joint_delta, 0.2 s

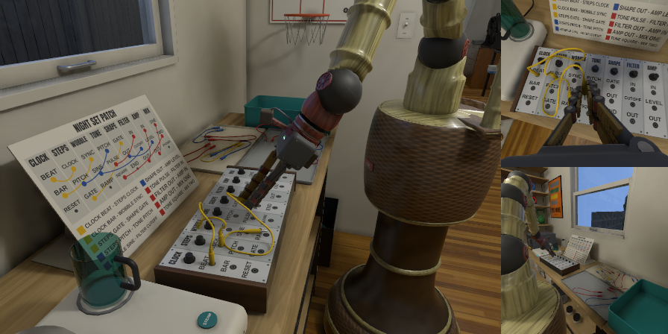R joints -43 38 13 94 -69 28 -70, 638 399 958, 56 -7 -82, -11 -99 1, 8. Torso joints 287. Base. Camera 687 1012 1318, -7 -90 -42, -100 8 0

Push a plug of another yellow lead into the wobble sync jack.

R531535422508783492205492 B500500500
